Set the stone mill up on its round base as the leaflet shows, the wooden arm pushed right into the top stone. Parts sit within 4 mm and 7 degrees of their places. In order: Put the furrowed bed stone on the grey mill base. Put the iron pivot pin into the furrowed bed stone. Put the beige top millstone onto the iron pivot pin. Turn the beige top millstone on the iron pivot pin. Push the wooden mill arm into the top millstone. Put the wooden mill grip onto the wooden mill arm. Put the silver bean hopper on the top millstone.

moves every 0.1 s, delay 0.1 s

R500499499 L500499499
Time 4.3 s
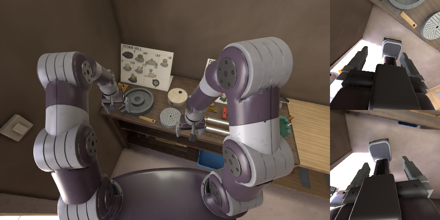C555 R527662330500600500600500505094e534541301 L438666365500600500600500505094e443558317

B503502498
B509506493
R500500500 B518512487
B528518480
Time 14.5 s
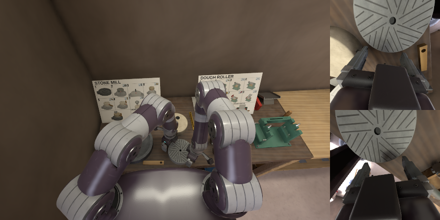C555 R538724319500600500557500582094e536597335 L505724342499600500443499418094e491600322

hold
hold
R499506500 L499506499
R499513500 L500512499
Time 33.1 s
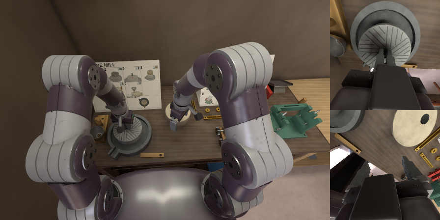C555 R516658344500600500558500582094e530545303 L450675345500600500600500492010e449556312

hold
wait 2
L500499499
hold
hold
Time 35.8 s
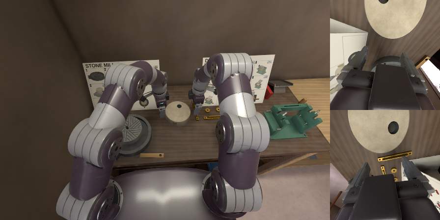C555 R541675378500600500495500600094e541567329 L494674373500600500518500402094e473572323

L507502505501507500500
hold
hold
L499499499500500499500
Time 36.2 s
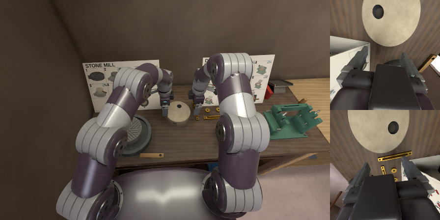C555 R541675378500600500496500600094e541567329 L498675376500600500505500400094e476576324

hold
hold
R500499499500499500500
hold
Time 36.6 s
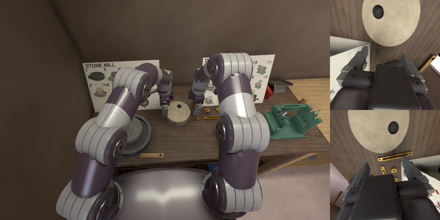C555 R541675378500600500495500600094e541567329 L498675376501600500505500400094e476576324

hold
L498499499
hold
hold
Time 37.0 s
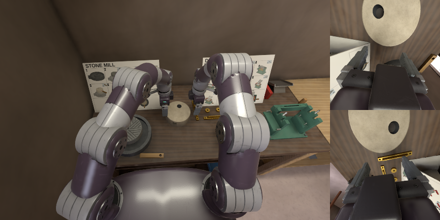C555 R541675378500600500495500600094e542567329 L498675376501600500505500400094e475576324

hold
R497505500 L500505499
R496512500 L499512499
R495518501 L499518499500499501500
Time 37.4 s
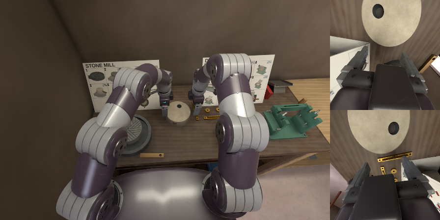C555 R540678378500600500495500600094e541569330 L498678376501600500505500400094e476577325

R495520501 L499520499
R495517500 L499517499
R496512499 L499512499
R498505499 L499506498
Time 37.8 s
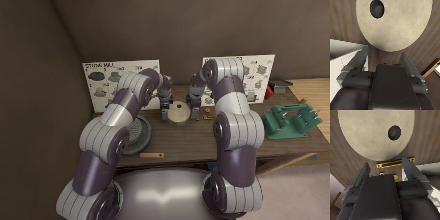C555 R539685379500600499495501600094e540574332 L498684376500600500506500400094e477582326

R499501499
hold
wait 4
R498498499
hold
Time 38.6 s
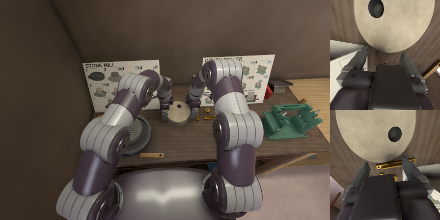C555 R538686379500600500495500600094e540575333 L498686375500600500506500400094e477583327

R499499499
hold
hold
R499510499 L500510499
R499520499 L500521499
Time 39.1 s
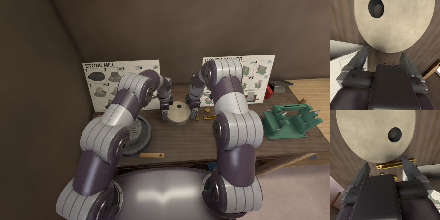C555 R538687379500600500495500600094e540576334 L498687376500600500506500400094e477584328

R499523499 L501524500
R498520500 L501520500
R496514499 L503514499
R494509498 L505508499
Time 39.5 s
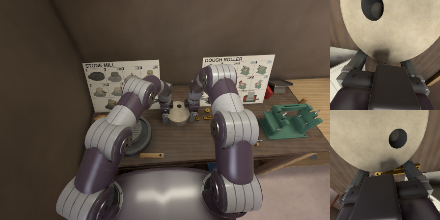C555 R537696379500600499495501600094e539583336 L499696375500600500506500400094e478591329

R492504498 L508502500
R491501498 L509499500
R492500500501501500500
hold
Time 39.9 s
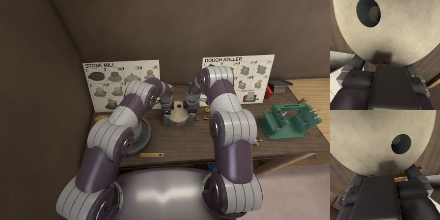C555 R536698379500600500494500600094e538584337 L500697376500600499505499400094e479592330

hold
R489487500500500500500 L508485501501498500500
R487474500500498500500 L507472500501497500500
R481462499501496500500 L502460496502495500500
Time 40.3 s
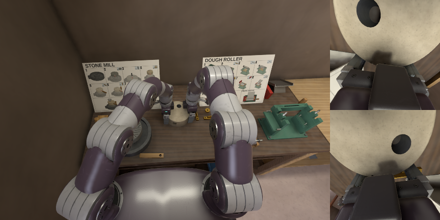C555 R535694378500600499492501600094e537581334 L499694374500600499507499400094e478589327

R474459493501495500500 L495456490502494500500
R468461490501495500500 L489459486501493500500
R465465489501495500500 L485464487501493500500
R462470489501495500500 L482468487501493500500
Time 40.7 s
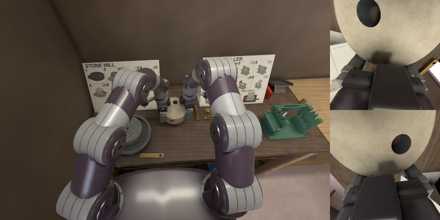C555 R527681376500600499483501599094e533570330 L491681369500600500516500401094e473574323

R460473488501495500500 L480471486501493500500
R459474487501494500500 L479473485501493500500
R458476485501494501500 L478474484501493500500
R457478484501495501500 L477476484500494500500
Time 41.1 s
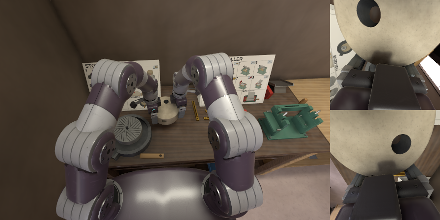C555 R514673371501600500474501597094e526564324 L479673361500600500526500403094e466562316

R457479484501495501500 L476478485500494500500
R456480485501494501500 L476480485501493500500
R456481485501494501500 L475481485501493500500
R456482483501494501500 L475482484500493500500
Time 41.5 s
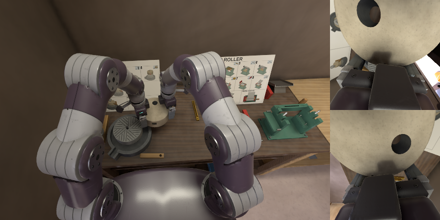C555 R499668366501600500466501594094e519561319 L465668353500600500534500406094e458555310

R456484483501494501500 L474483484500493501500
R455484483501494501500 L474484484501493501500
R455485482501494501500 L474485484501494501500
R455486482501494501500 L474486484501494501500
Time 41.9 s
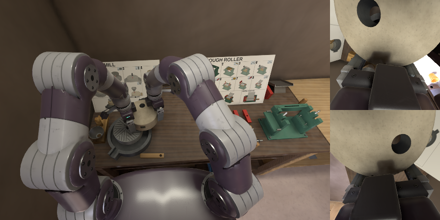C555 R486664362501600499458501591094e513561316 L453664345500600500542500409094e452550305

R456488482501494502500 L474488485500494501500
R458490483501495502500 L476490487500494501500
R462491484501495501500 L479492489501495501500
R470494486501496501500 L486495492501496501500
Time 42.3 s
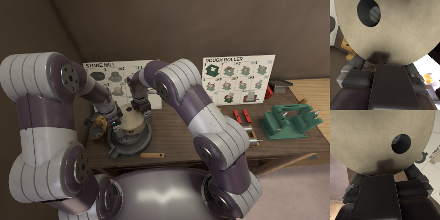C555 R471663356501600500450501587094e506562313 L440663337501600500550499413094e445547300

R478496489 L494496496501497501500
R486495492500499502500 L501496501
hold
hold
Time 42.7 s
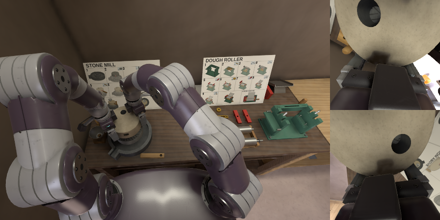C555 R466664354501600499447501585094e502564312 L436664334500600499553499415094e442546298

hold
hold
R492500495 L505501504
R493509495 L505509504
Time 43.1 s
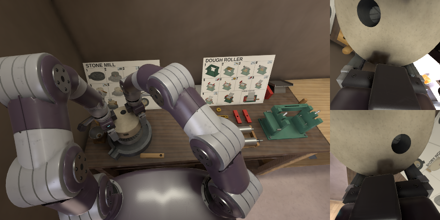C555 R466665354501600500447501585094e502565312 L436665334500600500553499415094e442547299

R493513495 L506513504
R493511496501500501500 L505511505
R493507495 L505508504
R494504494 L505505504
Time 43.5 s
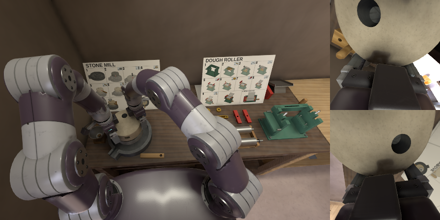C555 R466672354501600499447501585094e501568313 L436672334500600499553499415094e441551303

R494499495 L505499504
R494499495
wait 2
R498498497 L503499501
R501498499 L499499499500500500500
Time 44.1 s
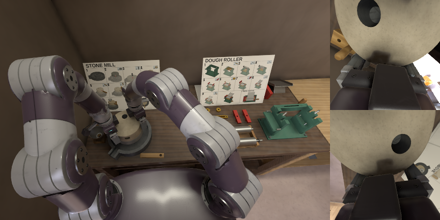C555 R466673355500600500447500585094e500569315 L435673334500600500553500415094e440552305

R506498499500504500500 L495499499500503500500
R510498498500508500500 L491499499500508500500
R510498495500513500500 L492498504501513501500
R508499490500516500500 L495498509501516501500
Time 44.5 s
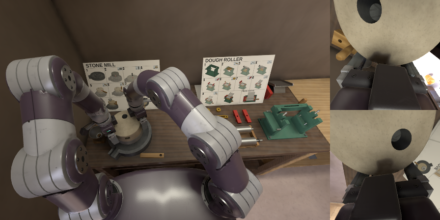C555 R468673354500600500454500589094e501568314 L432673335500600500546500411094e439553305

R506498488500518500500 L496498511500517500500
R505499487500518500500 L497499511500518500500
R504499486500518500500 L497499512500518500500
R503499486500518500500 L498498512500518500500
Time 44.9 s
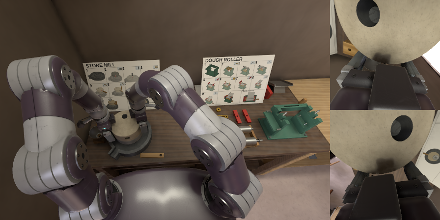C555 R470673349500600500479500598094e502565312 L431673340500600500521500402094e438554308

R503498486500518500500 L500498512501518500500
R502499486499518500500 L501499512501518501500
R501499486499518500500 L502499511500518501500
R500499487500518500500 L502499512500518500500
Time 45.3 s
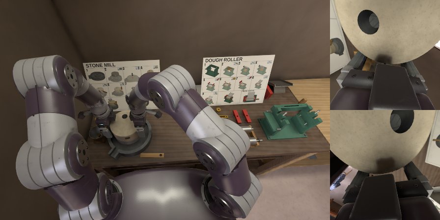C555 R470673344500600500503500600094e502563310 L430673345500600500497500400094e438555310

R498499487500518500500 L503498512501518500500
R498499486500518500500 L504499511501518500500
R497499486500518500500 L505498511501518500500
R496499488500517500500 L506499510500517500500
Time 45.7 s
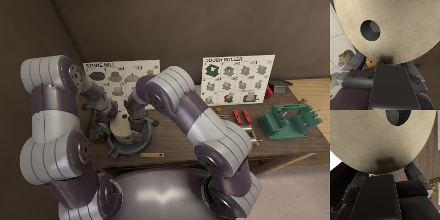C555 R470673339500600500530499595094e501562307 L431673350500600500470500405094e438557312

R495499491499514500500 L507499508500514500500
R495499495499510500500 L507499504500510500500
R494498499500505500500 L507499500501506500500
R493498502 L508499496
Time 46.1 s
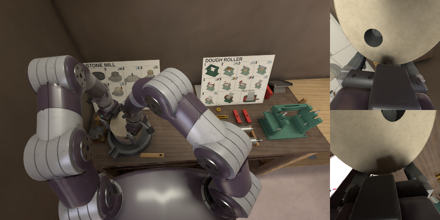C555 R467673335501600500551500586094e499562305 L434673354500600500450500414094e440558314

R494497503500500501500 L507499494
R493497504 L506500494
hold
hold
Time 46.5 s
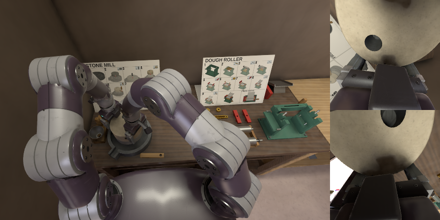C555 R466673336501600500551500586094e499562305 L435673353500600501449501414094e441558314

R492490507500496501500 L506495492499496500500
R492485510500492500500 L506491490499492500500
R492484513501487501500 L504489488500487500500
R493487514501483502500 L505491485500483500500
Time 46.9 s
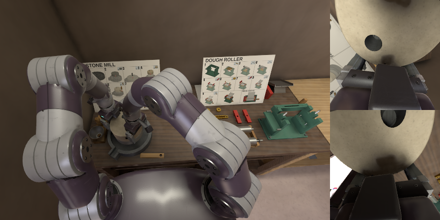C555 R467672336502600499545500589094e500561304 L435672351500600500456500410094e441556311

R494490514501482502500 L506493484500482501500
R493490515501481501500 L506494486500481501500
R492490515501481501500 L506494487500481500500
R491491514501481501500 L506494487500481500500
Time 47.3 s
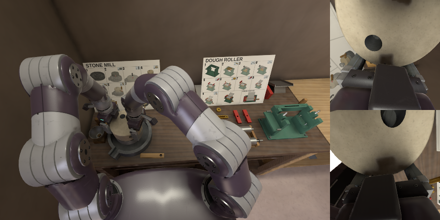C555 R468671341501600499519501598094e501562307 L433671347500600500481500402094e440555309

R490491513501481501500 L507493488501481501500
R490491512502481502500 L508493488501481501500
R490491511502481502500 L509493489501481500500
R489491510501481501500 L510493491500481500500
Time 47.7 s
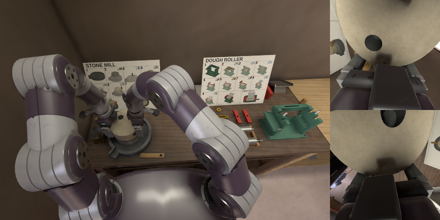C555 R469671346501600499492501600094e502564309 L433671342500600500509500400094e440553306

R488491510501481501500 L509492492500481500500
R488492509501481501500 L510493493501481501500
R488492508502481501500 L511493494501481501500
R487492507501481502500 L511492495501481500500
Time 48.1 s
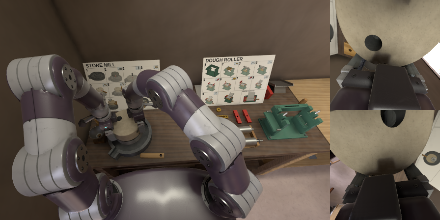C555 R468671351501600499465502594094e501566312 L434671337500600499535499406094e441551304

R487492505501481502500 L511492496501481500500
R487493504501481501500 L512492497501482501500
R487493503501481501500 L512492499501482501500
R486493502501482501500 L512492501501482500500
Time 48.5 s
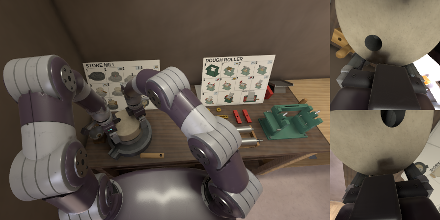C555 R465671355501600499444501583094e500568314 L436671333500600499557499418094e442550303

R487493501501483501500 L511492502502483500500
R488494498501485501500 L511492503501485501500
R491493496501491501500 L508492506501491501500
R493493493501496501500 L506492509
